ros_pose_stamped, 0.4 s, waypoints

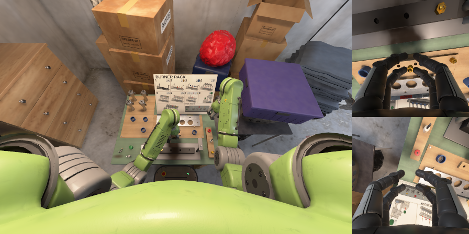R 455 -247 154, 0 0 -100, -35 94 0, 22, tips 19 -19 146, 18 19 147, -18 19 147, -18 -19 146. L 356 25 61, 0 0 -100, 17 98 0, 9, tips 18 13 147, 18 -12 146, -18 -14 147, -18 14 147. Base. Head 0 62. Camera 97 0 806, 47 0 -88, 0 -100 0
right_pose: {position: {x: 0.4553, y: -0.2468, z: 0.1541}, orientation: {x: 0.176, y: -0.984, z: 0.000, w: 0.002}}
right_gripper: {position: 0.0216}
right_thumb: {thumb_x: 0.0187, thumb_y: -0.0188, thumb_z: 0.1462}
right_index: {index_x: 0.0184, index_y: 0.0188, index_z: 0.1467}
right_middle: {middle_x: -0.0184, middle_y: 0.0193, middle_z: 0.1467}
right_ring: {ring_x: -0.0184, ring_y: -0.0192, ring_z: 0.1463}
left_pose: {position: {x: 0.3558, y: 0.0252, z: 0.0613}, orientation: {x: 0.087, y: 0.996, z: -0.001, w: 0.001}}
left_gripper: {position: 0.0092}
left_thumb: {thumb_x: 0.0184, thumb_y: 0.0128, thumb_z: 0.1469}
left_index: {index_x: 0.0184, index_y: -0.0124, index_z: 0.1463}
left_middle: {middle_x: -0.0184, middle_y: -0.0141, middle_z: 0.1475}
left_ring: {ring_x: -0.0184, ring_y: 0.0138, ring_z: 0.1470}
base: {forward: 0.0000, left: 0.0000, turn_left: 0.000}
head: {pan: -0.002, tilt: 1.083}

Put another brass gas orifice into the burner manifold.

right_pose: {position: {x: 0.4548, y: -0.2470, z: 0.1543}, orientation: {x: 0.176, y: -0.984, z: 0.000, w: 0.002}}
right_gripper: {position: 0.0218}
right_thumb: {thumb_x: 0.0187, thumb_y: -0.0180, thumb_z: 0.1459}
right_index: {index_x: 0.0184, index_y: 0.0191, index_z: 0.1468}
right_middle: {middle_x: -0.0184, middle_y: 0.0198, middle_z: 0.1464}
right_ring: {ring_x: -0.0184, ring_y: -0.0191, ring_z: 0.1463}
left_pose: {position: {x: 0.2968, y: -0.0335, z: 0.0884}, orientation: {x: 0.443, y: 0.897, z: -0.001, w: -0.002}}
left_gripper: {position: 0.0094}
left_thumb: {thumb_x: 0.0184, thumb_y: 0.0128, thumb_z: 0.1464}
left_index: {index_x: 0.0184, index_y: -0.0128, index_z: 0.1464}
left_middle: {middle_x: -0.0184, middle_y: -0.0111, middle_z: 0.1463}
left_ring: {ring_x: -0.0184, ring_y: 0.0108, ring_z: 0.1459}
base: {forward: 0.0000, left: -0.0001, turn_left: 0.000}
